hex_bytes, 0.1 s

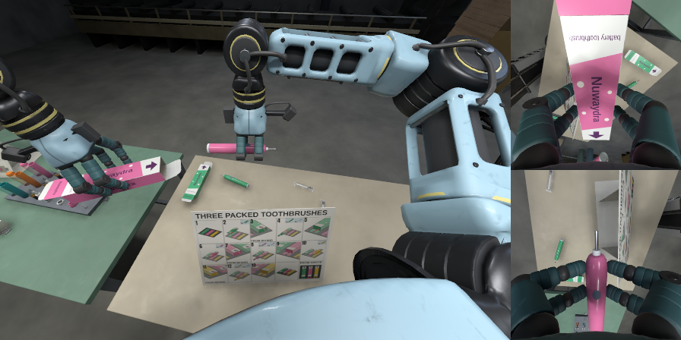R -8 304 302, 2 100 -6, -4 -6 -100, 20, tips 19 -17 108, 19 19 108, -19 18 109, -19 -18 109. L -302 297 227, 21 98 3, -29 3 96, 46, tips 19 30 130, 19 -32 131, -19 -31 131, -19 31 131. Base. Head -20 50. Camera 1567, 0 77 64, 100 0 0

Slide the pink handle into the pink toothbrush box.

806802805800800800F3E80080080080080080080080080080080080073581F81A800800800B8F800800800800800800800800800800800800800800800800800
